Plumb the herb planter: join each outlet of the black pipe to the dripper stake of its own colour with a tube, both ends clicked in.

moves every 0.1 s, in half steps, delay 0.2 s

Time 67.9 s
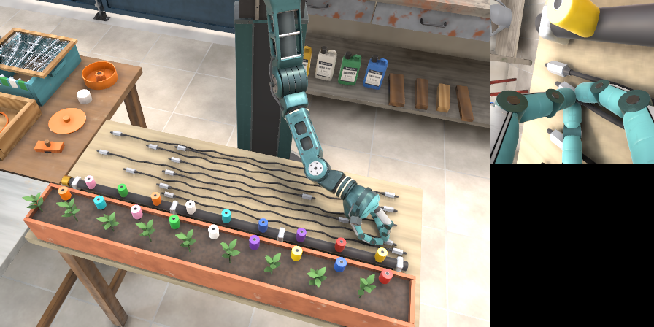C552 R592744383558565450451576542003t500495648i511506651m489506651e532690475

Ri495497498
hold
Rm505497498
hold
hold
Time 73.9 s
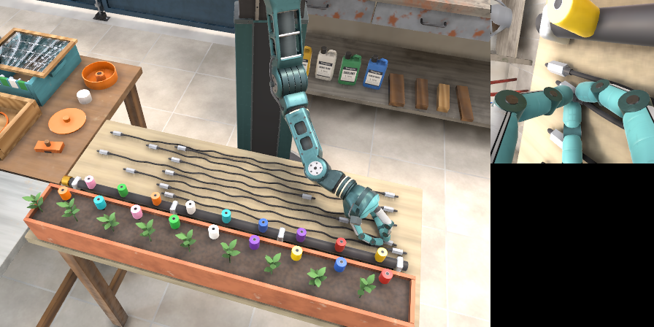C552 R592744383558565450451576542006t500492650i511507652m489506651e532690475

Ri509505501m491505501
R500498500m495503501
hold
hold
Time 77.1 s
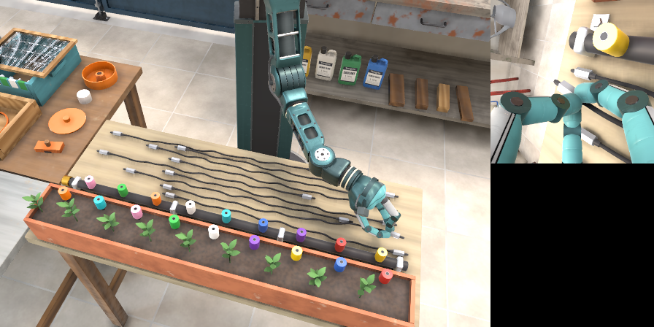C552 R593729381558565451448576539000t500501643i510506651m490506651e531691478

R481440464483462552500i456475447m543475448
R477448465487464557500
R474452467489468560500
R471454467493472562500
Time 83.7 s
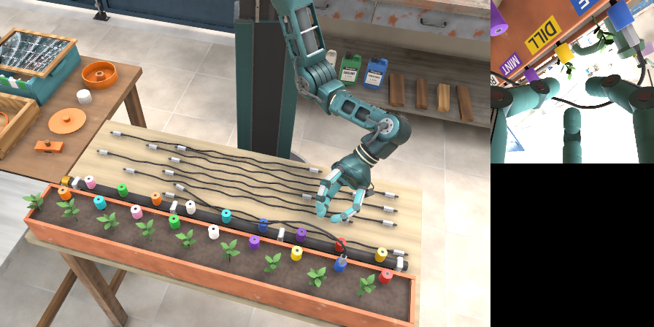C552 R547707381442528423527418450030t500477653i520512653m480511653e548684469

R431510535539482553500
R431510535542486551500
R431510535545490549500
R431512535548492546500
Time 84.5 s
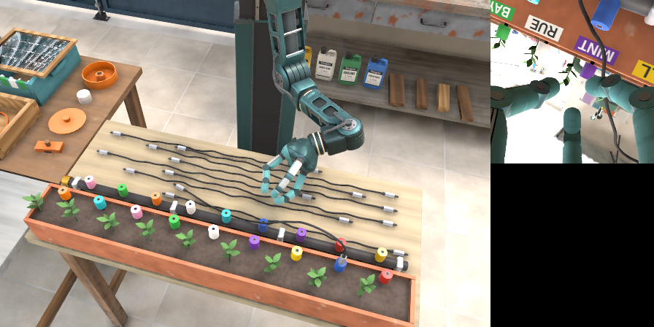C552 R517712396440534428576500436030t500477653i520512653m480511653e534693484

R433516537562508521500
R432518539565512517500
R432518539567512513500
R433520537566512509500
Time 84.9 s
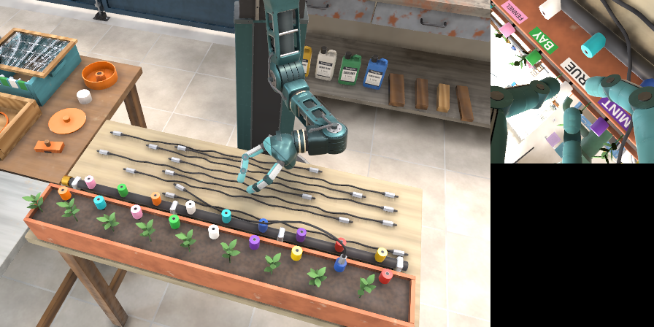C552 R502715406429550450570543444030t500477653i520512653m480511653e530694485

R431524535565512505500
R431528535564510500500
R432536529559506497500
R434544521548500495500
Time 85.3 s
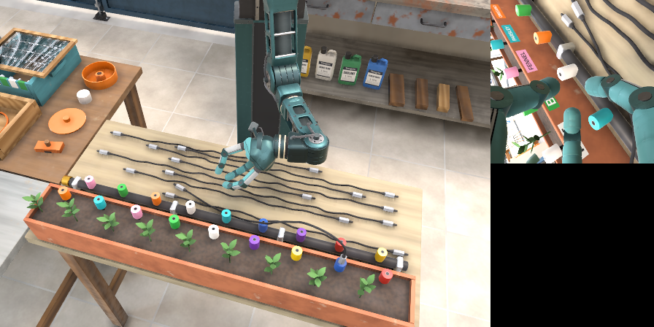C552 R487720415423562485563570467030t500477653i520512653m480511653e528693482

R442544512528498497500
R456538507
R475522503500500500500
hold
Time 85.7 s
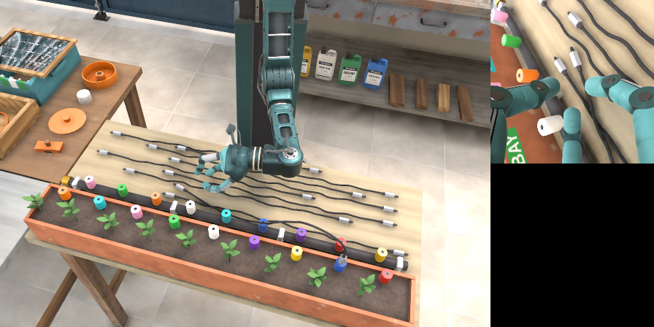C552 R473729421425565510565576491030t500477653i520512653m480511653e524692478

hold
hold
hold
R470524502501498502500
R442548505
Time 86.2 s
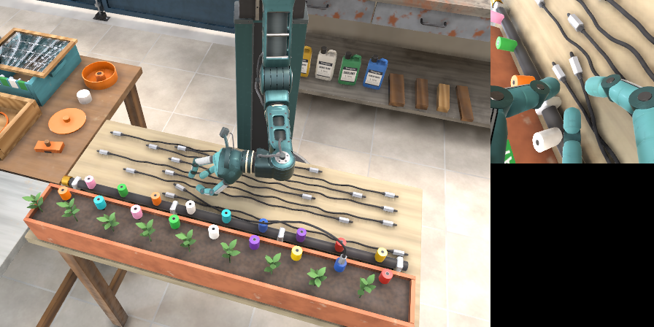C552 R470732421425565510565576491030t500477653i520512653m480511653e523692478

R443548507500498500500
R458534503
R477520502
R488510501
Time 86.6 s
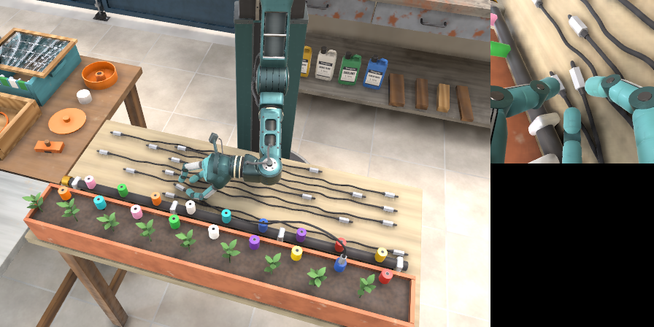C552 R461739422424565509564576492030t500477653i520512653m480511653e520692477

R493506497
R494506495
R495506494
hold
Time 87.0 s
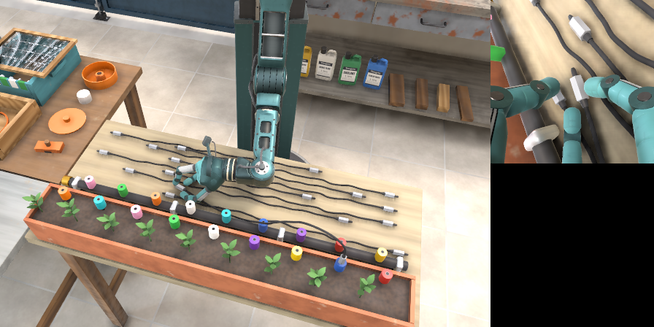C552 R458742423424565509564576492029t500477653i519511652m480511653e519691476

hold
Ri501500500
hold
R497510500499508498500
R497512502497514500500
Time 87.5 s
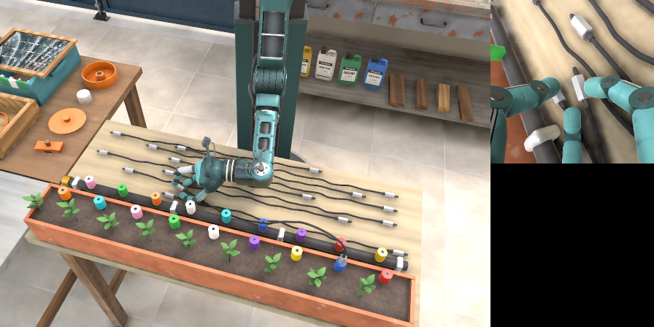C552 R457742422424565509564576493029t500477653i519511652m480511653e518691475

R497512502497510500500
Rt500503500i501501502m502499500
Rt500504498i499500500m504497498
R497512500t500513494i488493494m516491492
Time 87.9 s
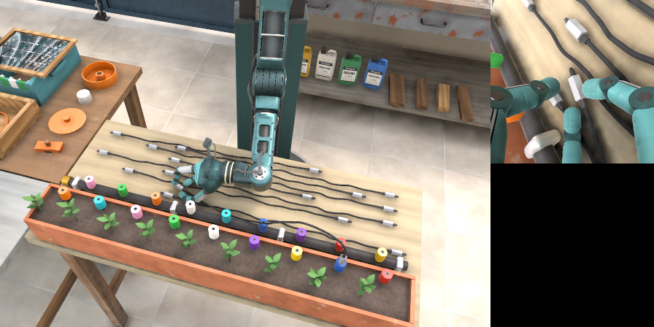C552 R457743423425565513563576488027t500477653i517510651m480511652e518689471

Rt500504500i499500502m503498500
R498510497m500500502
Rt500498503i508505504m493504503
Rt500502501m494504502
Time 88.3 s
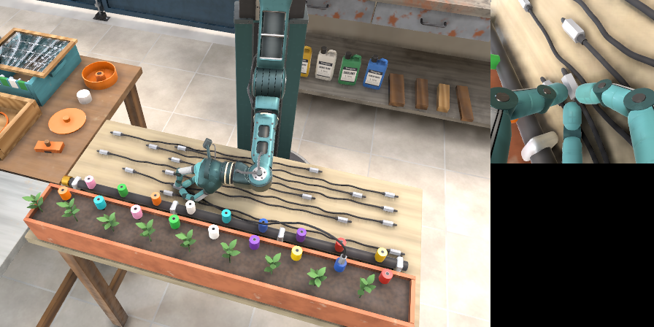C552 R457744423425565514564576488009t500487649i511506648m490506649e518689471

Rt500504501
R499510498t500505500
Rt500505500
Rt500505500
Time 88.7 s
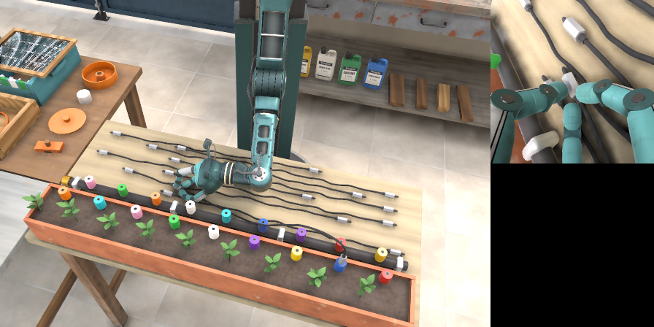C552 R457744423425565513564576487012t500486653i512507649m487508651e518689470

Rt500505500i507504504
Rt500505500
Rt500505498i501501502m502499500
Rt500506497i499499501m504497499
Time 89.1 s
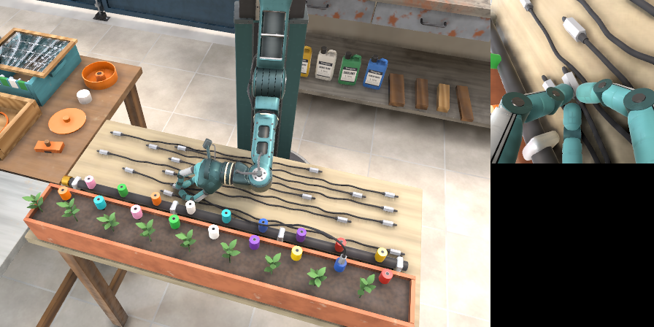C552 R457744423425565513564576487008t500492653i512507649m487508651e518689470

Rt500506496
hold
Rt500506497i498499500m503498499
Rt500505498i499499500m502499499
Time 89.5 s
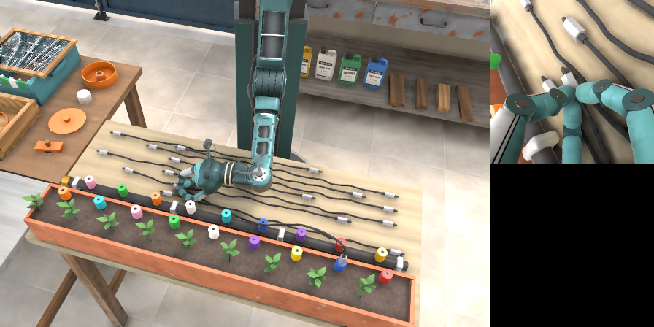C552 R457744423425565513563576487004t500495652i511507649m489506650e518689470

Rm502499499
Rt500506497i497498499m503498498
Rt500505497i499499500m502499499
hold
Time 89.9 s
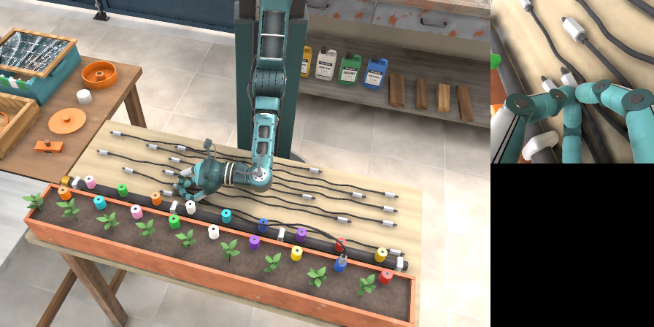C552 R457744423425565514563576487003t500495652i511506649m490506650e518689470

hold
Rt500506497i497499499m503498498
hold
Rt500508496i495497498m505497497
hold
Rt500510495i493496497m507496497
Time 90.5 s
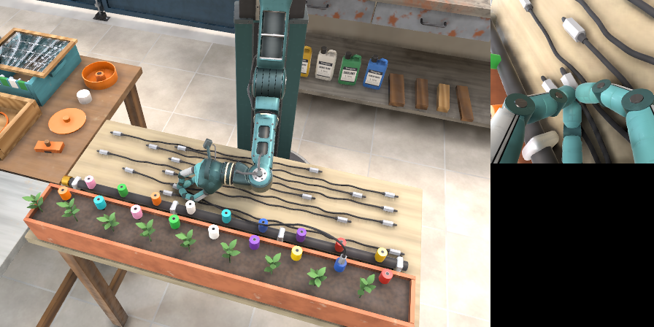C552 R457744423425565514563576488003t500495652i511506649m491505649e518689470

Ri492496496m507496496
Rt500511494i491495495m508495495
Rt500512494i490494495m509495495
Rt500513493i489494494m510494494
Rt500514492i488493493m511493493
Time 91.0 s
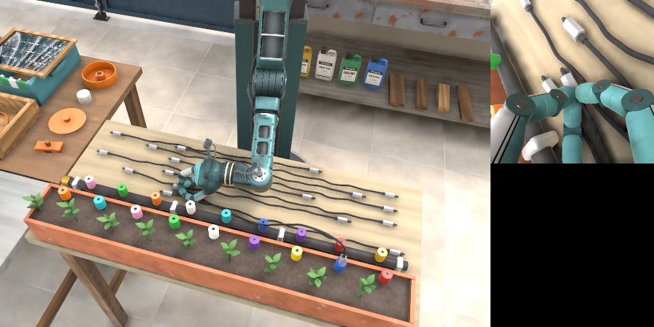C552 R457744423425565514563576487002t500495652i511506649m491505649e518689470

Ri487492492m513493492
Rt500515491i486492492
Rt500516490i485491491m514492491
R497508500m515492490
R499504498t500509494i489494494m510494494
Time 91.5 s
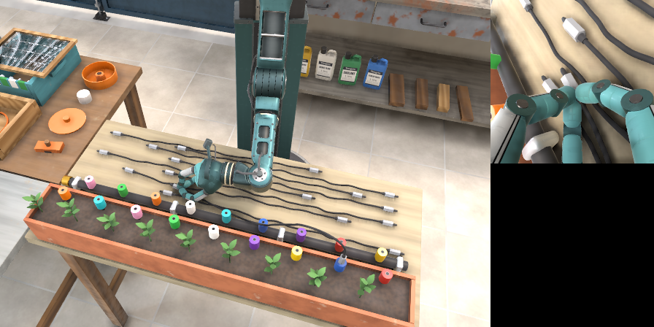C552 R457744423425565514563576487002t500496652i511506649m491505649e518689470

R499500498t500498498i496498499m503498499
R499500498t500485501i506503503m492504503
R499500498498500501500t500482502i510506503m489506503
Ri512507503m489506503
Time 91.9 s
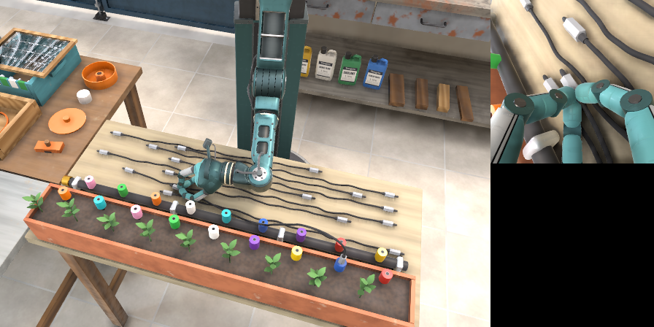C552 R457743423425565513564576488002t500494651i510506650m491505650e518689471

Ri512507503m492505502
Rt500498500i512507503m494503501
Ri512507504
hold
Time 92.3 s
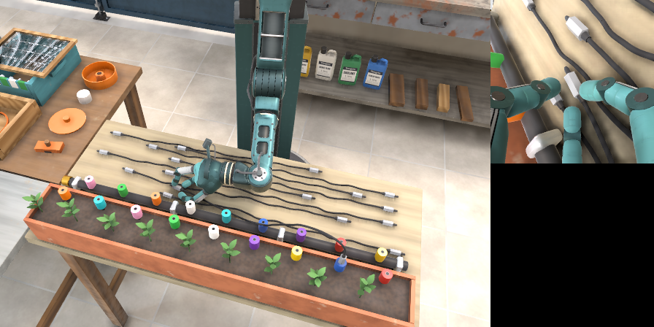C552 R457743422425565513563576487025t500478653i515509650m481511653e518689471

Ri512507504
hold
Ri513507505
Ri513508505m499501500
R501506504502498499500i514508505
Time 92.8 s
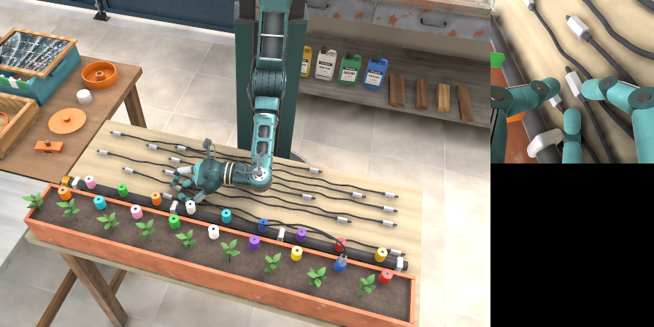C552 R457743422425564513563576487028t500477653i517510651m479512653e518689471

R494510509503490498500
R489512515505484496500i514508505m501500500
R489512515503488498500i514508505
Rt500503500i507504504m502499500
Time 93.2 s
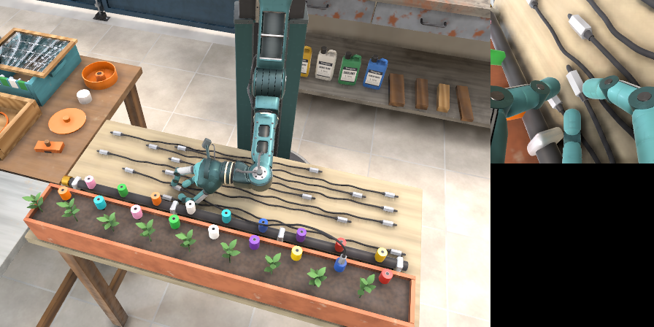C552 R456743422425565511564576489029t500477653i518510651m478512653e518690473

R494514509t500504499i500500501m504498499
Rt500513494i487493494m516491492
R496514505t500503500i499500502m504498500
Rt500501502i501501503m501500502
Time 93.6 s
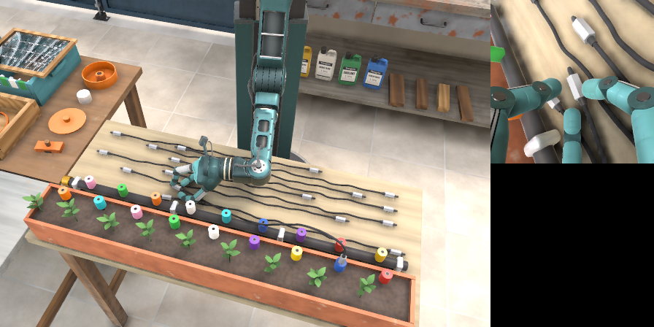C552 R456743423425565507565576493025t500480652i517510651m480512652e518692477

R497508500t500499503i507504504m493504504
Rt500504499i498499500m503498499
Rt500519489i481489488m521488486
R496510501t500531477i466480469m536479467
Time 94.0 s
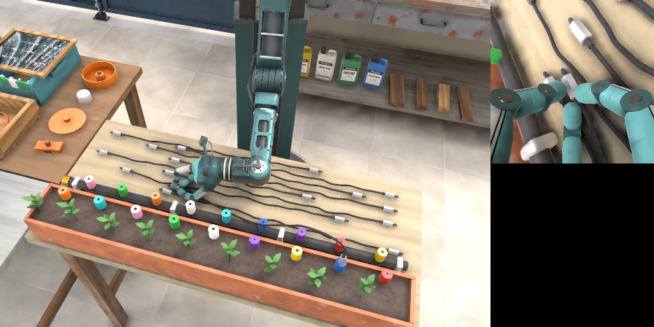C552 R455744424425565507565576494012t500485652i511506650m487507651e518692477

Rt500533471i460477453m541476452
Rt500530474
Rt500527477
Rm539477454
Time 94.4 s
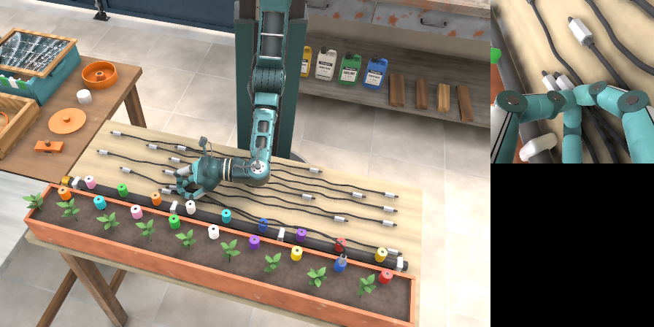C552 R455744424425565507565576494000t500497645i508505648m492505649e518691477

Rt500487508i506504504m494504504
Rt500490508
Rt500492507
Rt500500502
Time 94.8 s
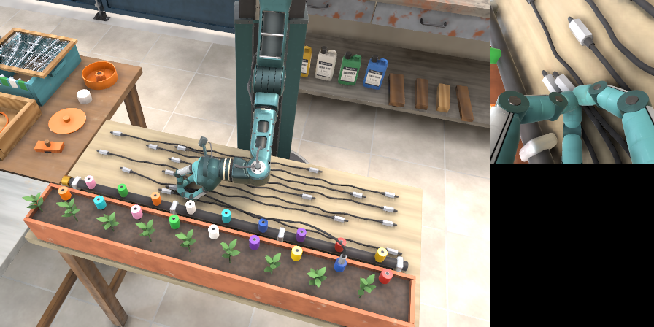C552 R455744423425565507565576494000t500497646i508505649m492505649e518691477

Rt500504500
Rt500505500
Rt500503498i501501501m501499500
Rt500505497i498499500m504498498
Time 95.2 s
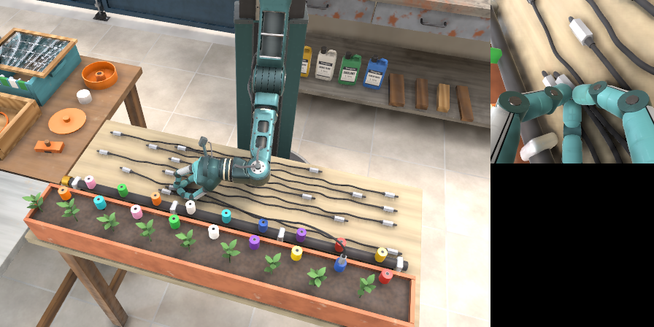C552 R455744423425565507565576494003t500491652i508505649m490506650e518691477

R499502498500500500500t500505497
Rm504498499
Rt500505498i497498499m504497498
Rt500506497i496498498m505497498
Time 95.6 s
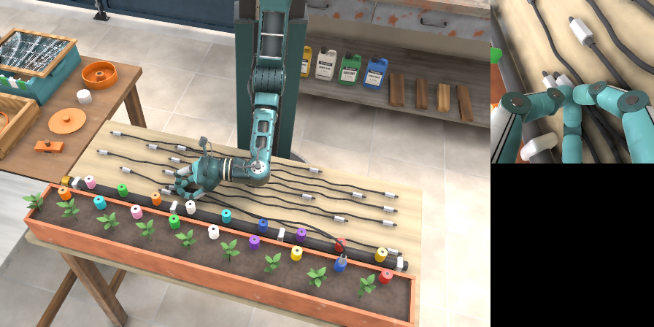C552 R455744423425565507565576493001t500493652i508505649m491505650e518691477

Ri495497498m506497497
Rt500507496i494497497m507496496
R498498501t500503498i497498499m504498498
R498496501t500498500i500500501m500500501
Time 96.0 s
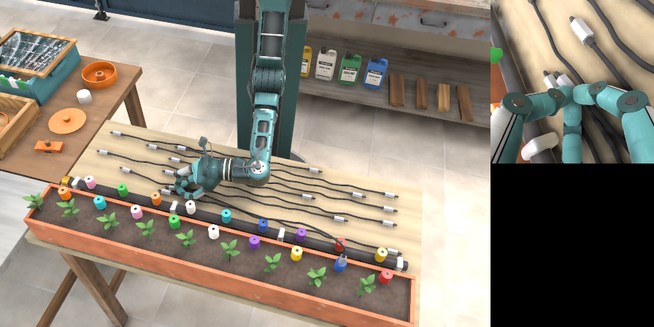C552 R455744423424565507565576493000t500494652i508505650m492505650e518691477

R500496500t500488501i508504502m492504502
Rt500484501i511507502m489506502
hold
R500500500i508505502m494504501
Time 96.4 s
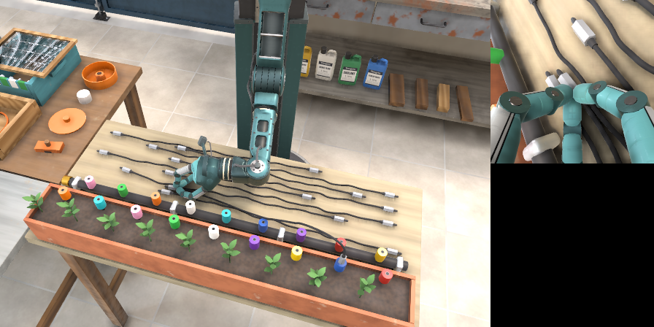C552 R455743423425565507565576494006t500490652i510506651m490506651e518692478

Ri507504502m496502500
Ri507504502m497502500
Ri508504503
Ri508505503m498501501
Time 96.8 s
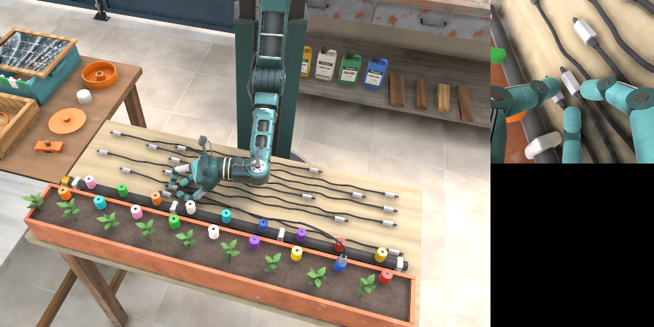C552 R455743423424565507565576493026t500477653i516509651m481511652e518692478

Rm498501501
Ri509505503
Ri509505503
R500504503502498499500
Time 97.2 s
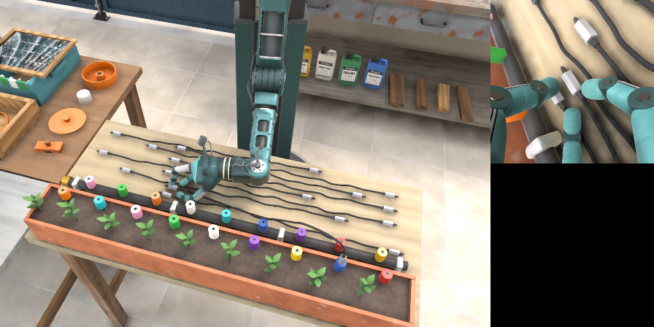C552 R455743423424565507565576493028t500477653i517510651m479512652e518692478

R490508507502486499500i510506504
R481510511500474500500
R484510512500478500500m500500501
R489512508t500502500i505503503m502499500
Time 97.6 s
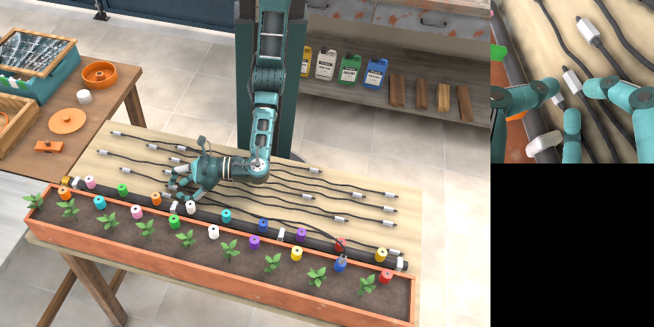C552 R454743423424565504565576497029t500477653i518511651m479512653e518693480

Rt500503499i500500501m504497498
Rt500513495i488493494m516491492
R494512502t500504500i499500502m504498500
R496510501t500502502i501500503m501500502
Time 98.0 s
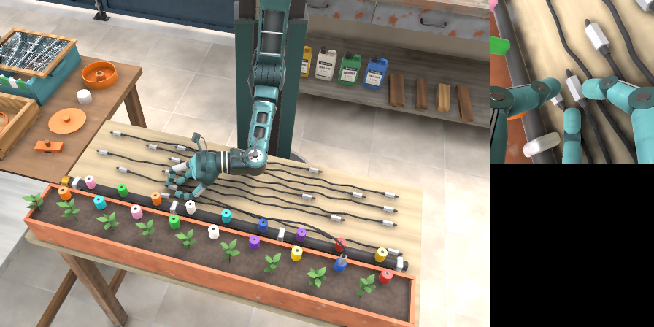C552 R453743424424565497565576503026t500479652i517510651m480511653e518694486

R498506501t500500503i507504504m498501504
R498508501t500504498i498499499m504498498
Rt500506497i497498499m506497497
Ri496498499m506496497
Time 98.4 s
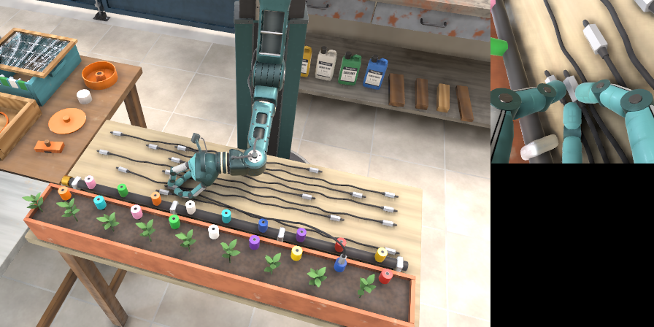C552 R453744424424565497565576503012t500484653i511506650m487507652e518694486

Rt500503499i495497499m506496497
R497508500t500503499i494497498m507496497
Rt500503499i493496497m508495496
Rt500503498i492496496m509495495
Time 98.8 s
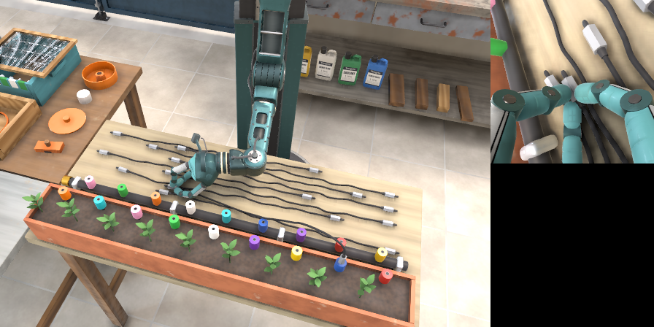C552 R453744424424565497565576503007t500490650i510506650m489507651e518694486

Rt500503499i491495496m511494495
Rt500503499i490494495m511494494
Rt500503499i489494495m511494494
Rt500504498i488493494m512493493
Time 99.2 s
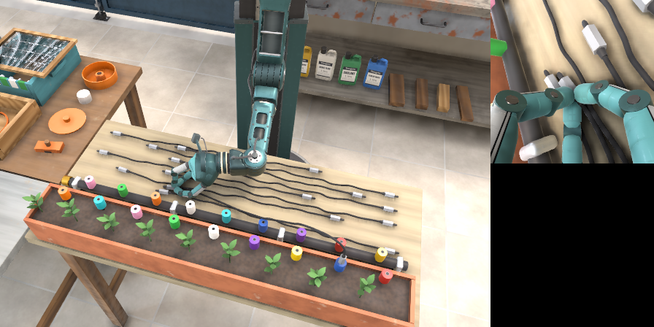C552 R453744424424565497565576503003t500494648i510506650m490506650e518694486

Rt500505498i487493493m514492492
Rt500506497i486492492m515491491
Rt500507497i485491491m516491490
Rt500507496i483490490m517490489
